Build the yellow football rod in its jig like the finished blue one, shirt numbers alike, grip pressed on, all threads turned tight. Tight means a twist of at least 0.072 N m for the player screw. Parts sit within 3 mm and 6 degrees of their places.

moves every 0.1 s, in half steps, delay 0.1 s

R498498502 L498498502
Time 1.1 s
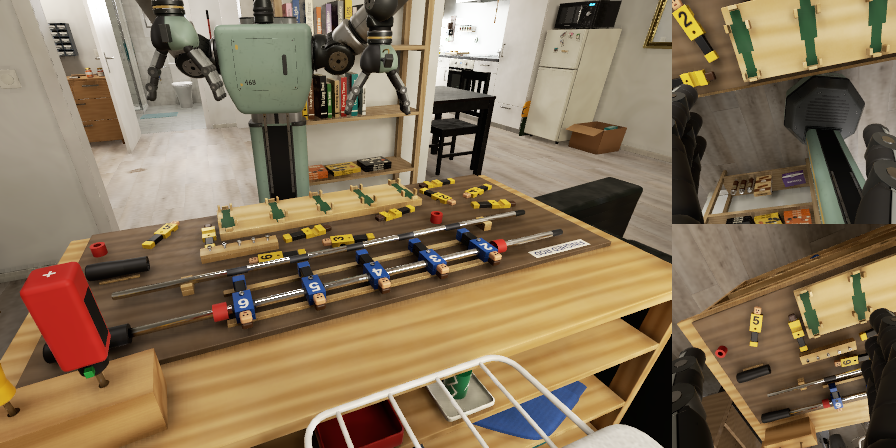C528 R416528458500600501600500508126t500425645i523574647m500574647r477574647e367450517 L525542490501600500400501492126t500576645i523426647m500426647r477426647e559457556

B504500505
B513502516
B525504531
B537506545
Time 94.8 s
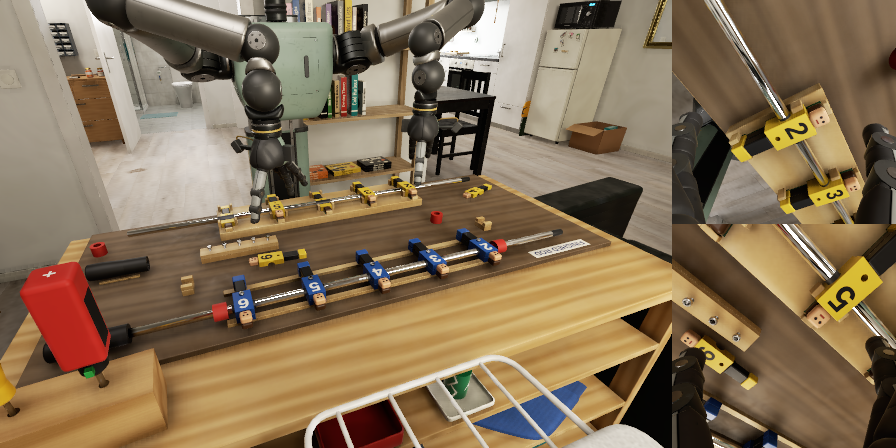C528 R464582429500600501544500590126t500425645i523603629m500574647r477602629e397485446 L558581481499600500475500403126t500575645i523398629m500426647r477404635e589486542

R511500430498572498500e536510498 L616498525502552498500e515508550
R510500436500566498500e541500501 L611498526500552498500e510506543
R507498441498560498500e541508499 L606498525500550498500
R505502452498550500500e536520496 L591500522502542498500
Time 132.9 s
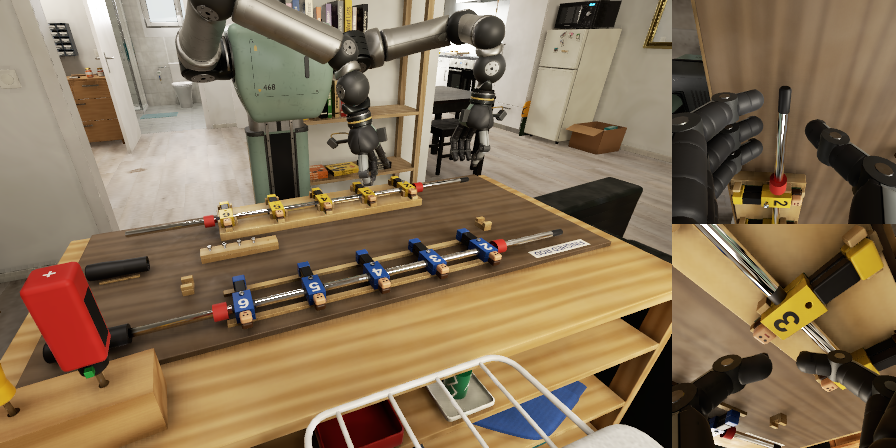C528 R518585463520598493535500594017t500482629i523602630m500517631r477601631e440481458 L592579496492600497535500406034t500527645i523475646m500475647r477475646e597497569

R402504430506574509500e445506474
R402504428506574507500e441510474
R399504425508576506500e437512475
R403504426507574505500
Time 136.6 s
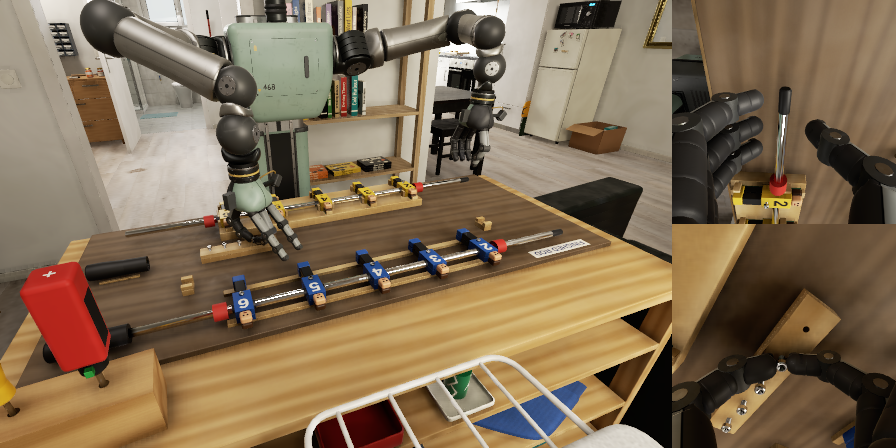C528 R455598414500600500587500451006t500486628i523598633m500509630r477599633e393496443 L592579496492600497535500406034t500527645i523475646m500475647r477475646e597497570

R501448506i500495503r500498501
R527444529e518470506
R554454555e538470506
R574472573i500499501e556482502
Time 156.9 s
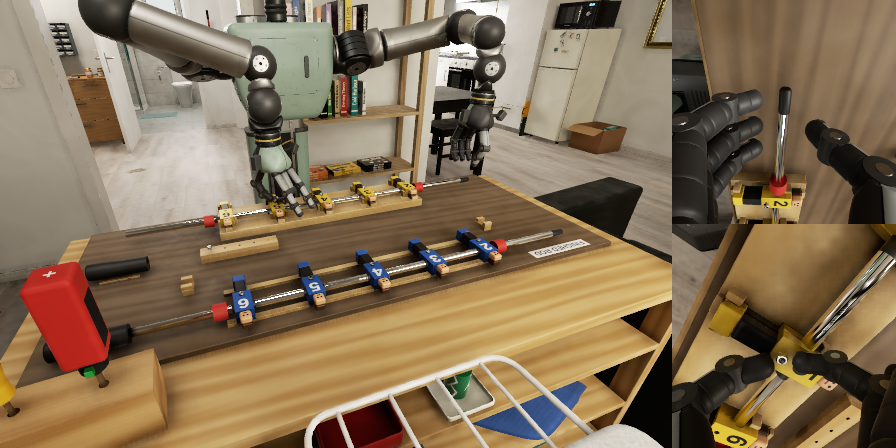C528 R460592451500600500587500451014t500483629i523594636m500515631r477591639e393489445 L592579496492600497535500406034t500527645i523475646m500475647r477475646e597497570

R471464453r500504497e468480511
R446488414i500503497r500504497e453494511
R430504393498500500500i500502498m500500499
R429510387r500504496
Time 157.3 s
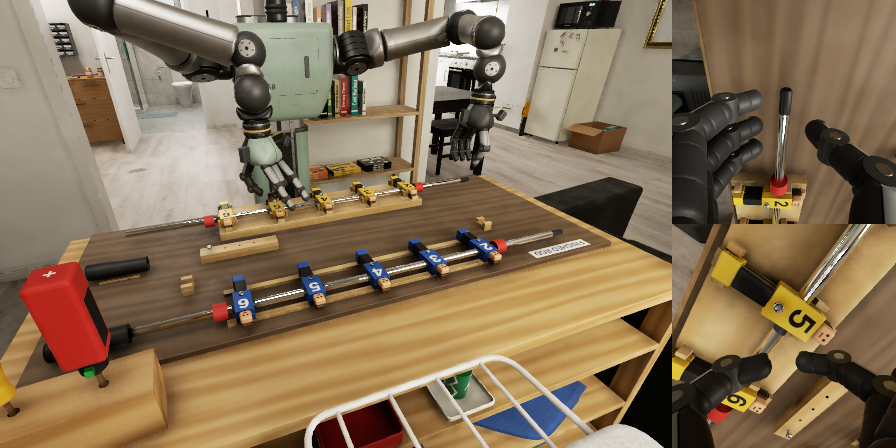C528 R455585442500600500587500451017t500482629i523601630m500516631r477596635e386485447 L592579496492600497535500406034t500527645i523475646m500475647r477475646e597497570

R432512390r500504496
R436510398
R441510411r500502498e496508499
R453512431r500503498
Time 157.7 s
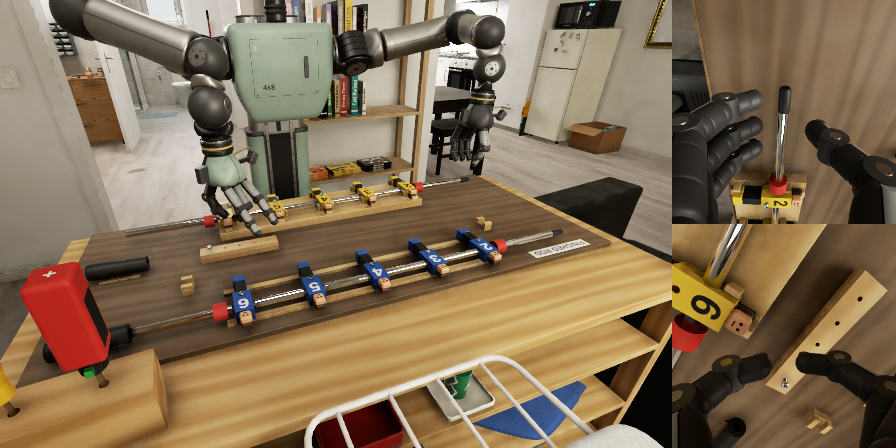C528 R440587418501600500587500451017t500481629i523602629m500516630r477597634e378489448 L592579496492600497535500406034t500527645i523475646m500475647r477475646e597497570

R471514455
R485518479
R494512493498500502500r500504497
Rr500504496
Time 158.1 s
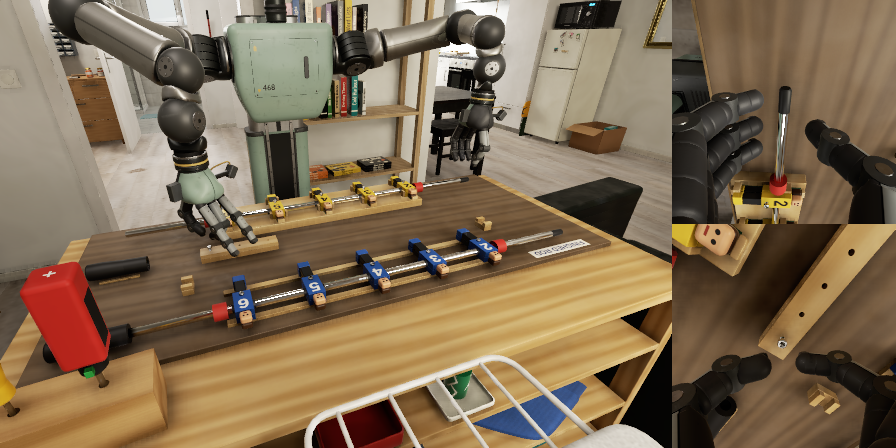C528 R434591407501600500587499451017t500481629i523602629m500516630r477597634e378491448 L592579496492600497535500406034t500527645i523475646m500475647r477475646e597497570

Rr500504496
hold
R498500502
R499510504
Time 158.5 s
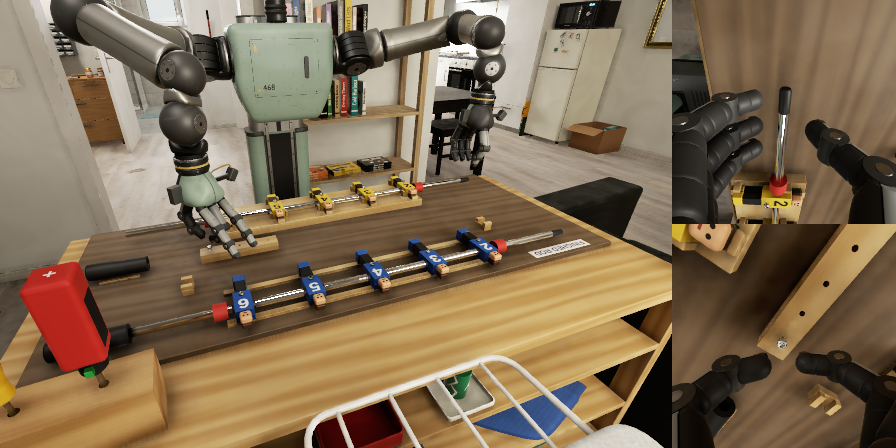C528 R433591406500600499587500451017t500481629i523602629m500516630r477601630e378491447 L592579496492600497535500406034t500527645i523475646m500475647r477475646e597497570

R499520504502500498500
R498524502r500501500
R498524502
R498518502
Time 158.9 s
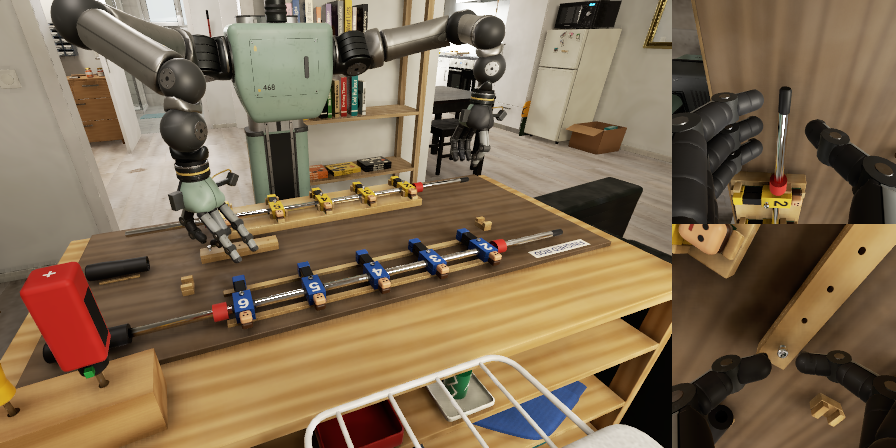C528 R434595407500600500587500451017t500481629i523602629m500516630r477602629e378493447 L592579496492600497535500406034t500527645i523475646m500475647r477475646e597497570

R498510502
R498504502
R498502502
hold
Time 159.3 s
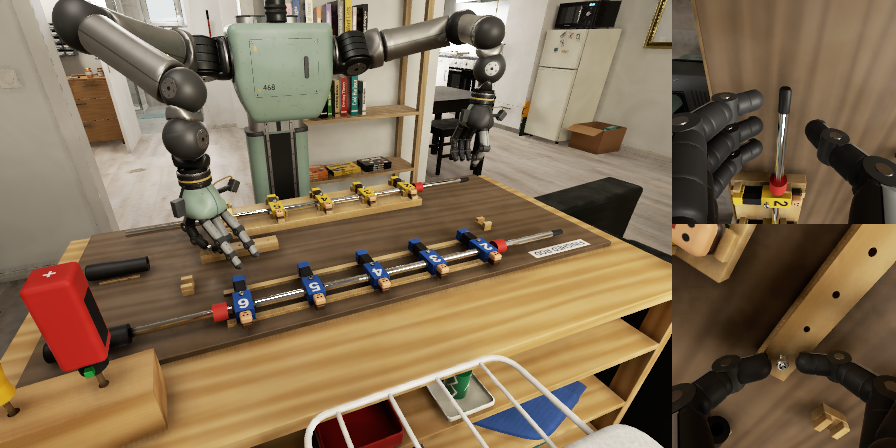C528 R434598407500600500587500451017t500481629i523602629m500516630r477603629e378495446 L592579496492600497535500406034t500527645i523475646m500475647r477475646e597497570

hold
R498498500500498500500t500502500m500499500
R498498498t500505500m500495500
Rt500505500e503514495
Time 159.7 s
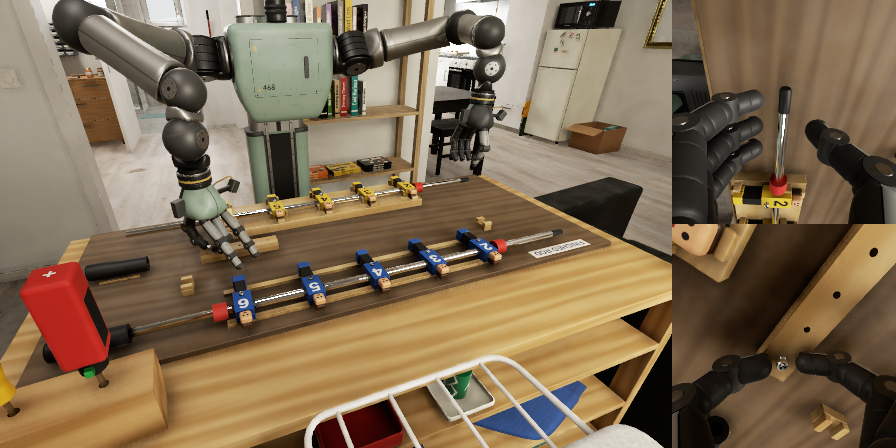C528 R434598407500600500587500451016t500482629i523602629m500516630r477603629e379495446 L592579496492600497535500406034t500527645i523475646m500475647r477475646e597497570

Rt500505500m500495500
Rt500504500m500495500
Rt500504500m500495500
Rt500500499i500500501m500498499r500499501
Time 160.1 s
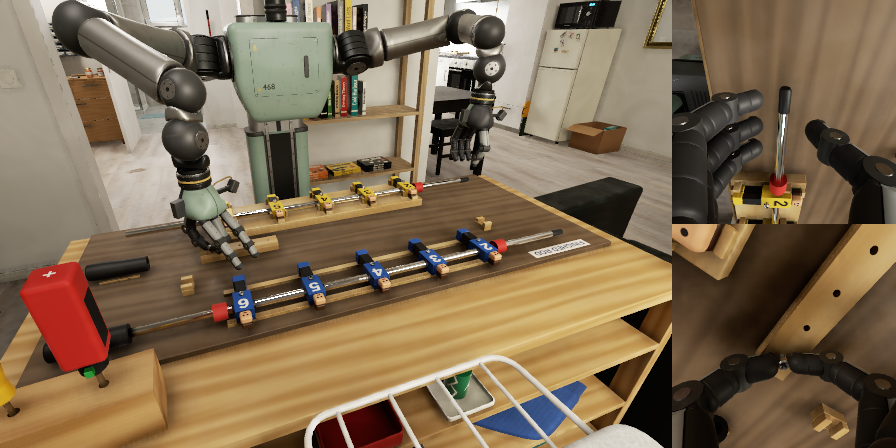C528 R434598407500600500587500452006t500487630i523602629m500511631r477603629e378496446 L592579496492600497535500406034t500527645i523475646m500475647r477475646e597497570

Rt500500498i500498502m500498498r500496503
R498494502i500495504r500495504
R498484502t500503498i500494505m500496498r500494505
R498464500t500503499i500494505r500494505
